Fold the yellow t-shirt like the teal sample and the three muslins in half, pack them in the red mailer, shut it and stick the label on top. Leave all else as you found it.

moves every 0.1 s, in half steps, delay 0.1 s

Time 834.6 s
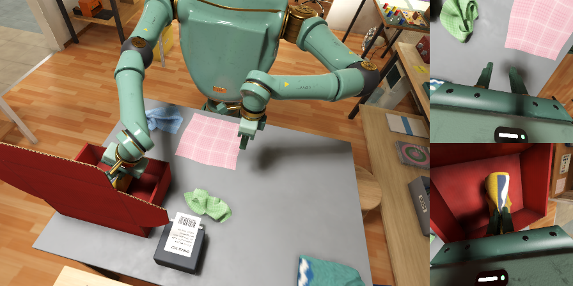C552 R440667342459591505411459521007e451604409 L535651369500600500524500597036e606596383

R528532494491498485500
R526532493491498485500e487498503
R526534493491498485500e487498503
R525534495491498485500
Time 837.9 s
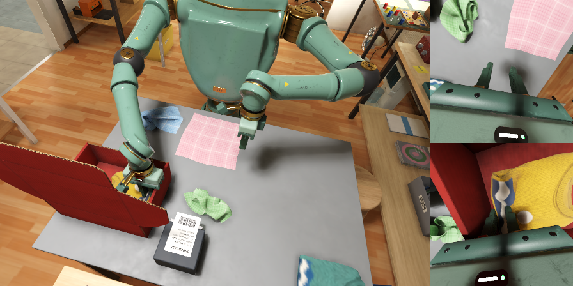C552 R460689337503599485403507523020e442614413 L535651369500600500524500597036e606596383

hold
hold
hold
R503486500
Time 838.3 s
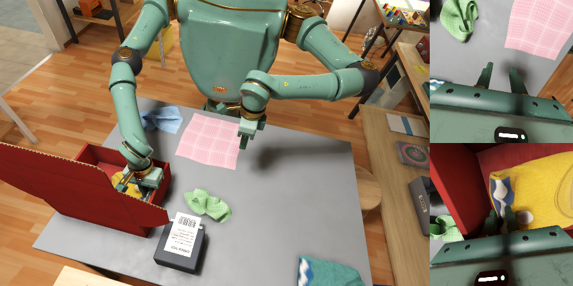C552 R460689337505599484403508523020e440614413 L535651369500600500524500597036e606596383

R503470500
R502462501
R499458502502500501508
R491446508505500504500e483454499
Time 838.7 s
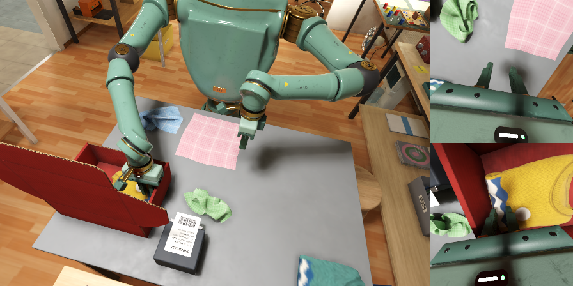C552 R460682337505599484403508523020e438609413 L535651369500600500524500597036e606596383

R483434514508500506512
R476428519509500508500
R475428521511500509500
R474436528512500505500
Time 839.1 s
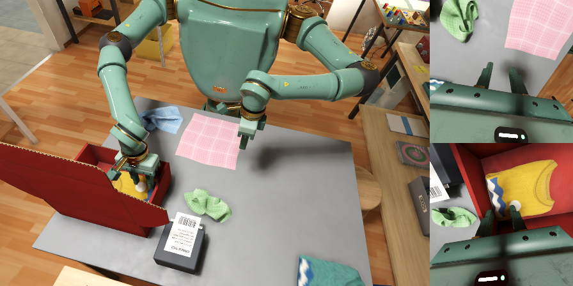C552 R456668340500599489403502523036e433599414 L535651369500600500524500597036e606596383

R475444534513500500500
R472448537513500497500
R474454535513500497500
R484472523
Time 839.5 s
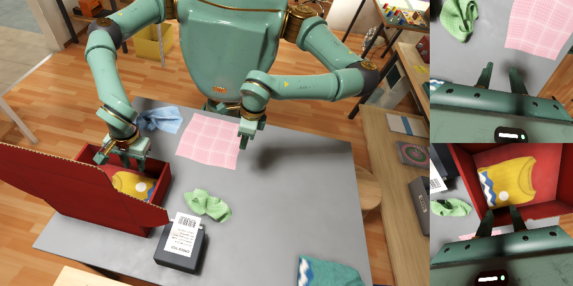C552 R451655347500600497403500523036e427592417 L535651369500600500524500597036e606596383

hold
R500502503
hold
hold
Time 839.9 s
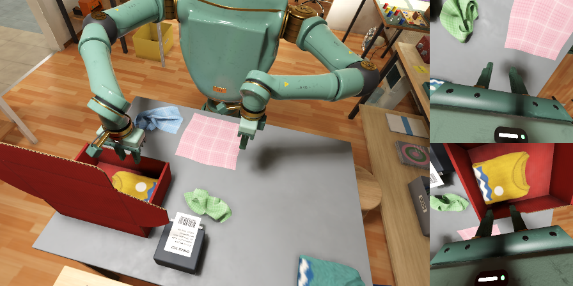C552 R449653349500600500403500523036e426591418 L535651369500600500524500597036e606596383

hold
hold
R515506520500486500500 L500512513
R529508537500470500500 L499524523
R533510545500466500500e475486518 L498528527
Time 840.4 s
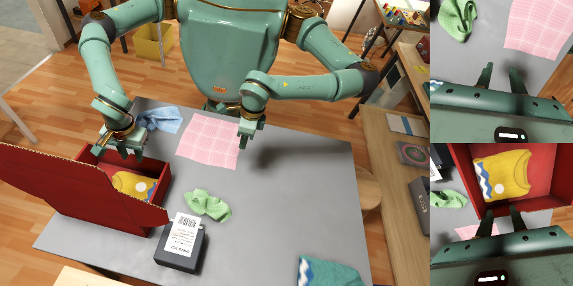C552 R452654353500600500401500513036e423591419 L535654371500600500524500597036e607598383

R534510544500466500497 L498528527500500500497
R534510544500464500497 L500526526
R534512544500464500500 L500528526
R534512544500466500500 L500528526
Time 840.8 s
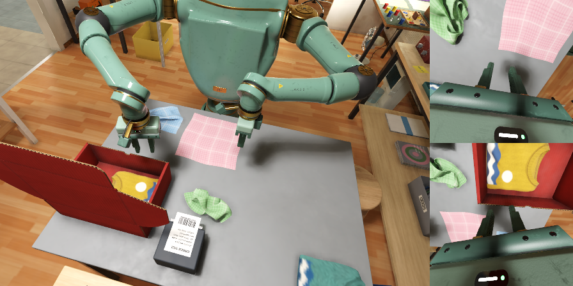C552 R460656362500600499401500486033e419591422 L535659377500600500524500597033e607601384

R531512544500466500500 L498528527500498500500
R534510544503466500500 L498526527
R534510544503466500500 L498526527
R534512544500466500500 L500528526
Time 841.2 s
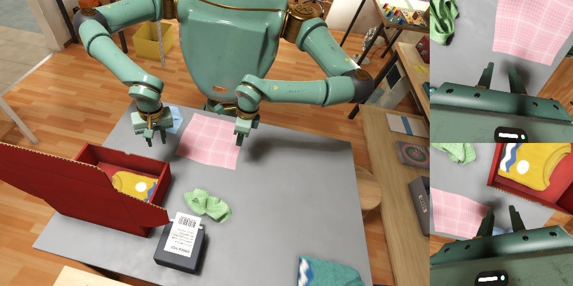C552 R467658372500600500408500461033e417592423 L535665382500600500523500597033e607604384

R533514542500466500500 L500528526
R526518537500474500500 L498522522
R520522532501480498500 L499520517
R519528534501480498500 L499522517
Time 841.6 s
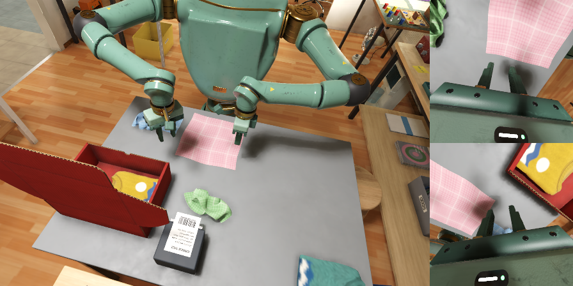C552 R473661380500600499418500443033e416594424 L535670387500600500523500597033e606607384

R521534538500476500500 L499524520
R525538542502474501500 L499528523
R529542547502472501500 L501530524
R529544550500470500500 L500532526
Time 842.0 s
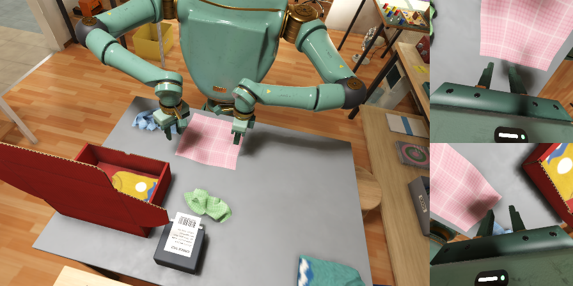C552 R478669389500600500430500428033e417600424 L534675391500600500523500597033e605611384

R529546553500468500500 L498534527
R531546554500468500500 L498534527
R532546552500468500500 L498532527
R531546551500468500500 L498532527
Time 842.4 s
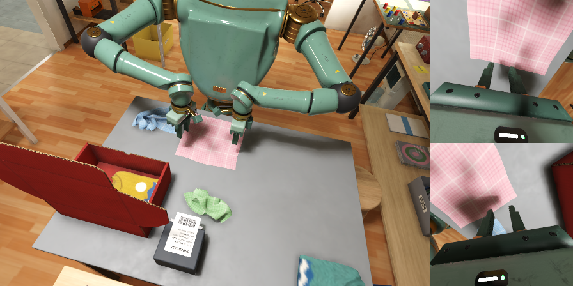C552 R485679400500600500450500413033e418607423 L534682397500600500523500597033e604615385

R529544547500470500500 L500532526
R526538544500472500500 L499528523
R524534540500476500500 L499526520
R520530535500480500500 L499522517
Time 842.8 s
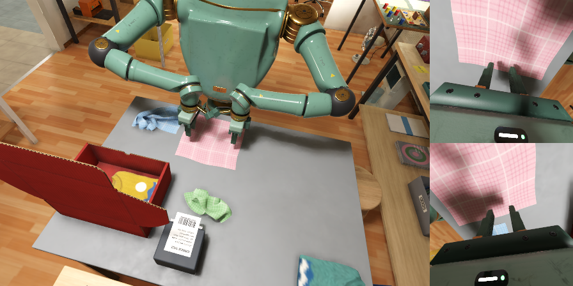C552 R491687410500600500469500405033e422614422 L534688402500600500523500597033e603620386

R516526528500484500500 L500518516
R510516516500490500500 L501512508
L500506503
hold
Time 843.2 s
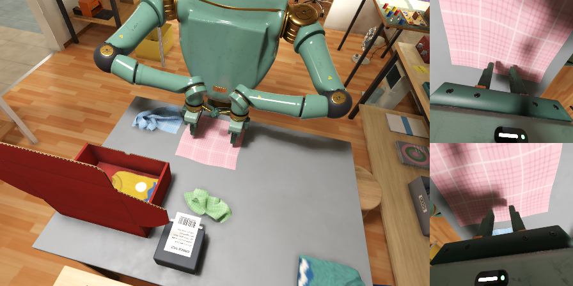C552 R493690414500600500477500403033e424616422 L534690404500600500523500597033e602622387

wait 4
L501504498
hold
hold
hold
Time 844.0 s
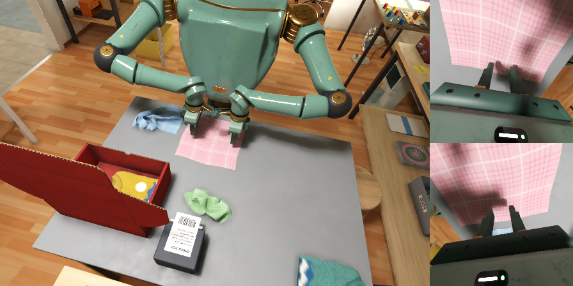C552 R493690414500600500477500403033e424616422 L534690404500600500523500597033e603622387

R497510503 L500508500
R494516508 L500516500
R492518509 L499520502
R495518509 L499518502
R496520507 L499518502
